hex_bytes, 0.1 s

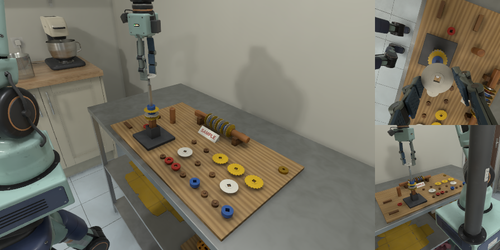R -137 216 743, 0 100 0, 30 0 95, 55. Base. Camera 510, 0 50 86, 100 -1 0

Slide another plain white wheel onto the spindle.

8027FA866800800800A7F800800800
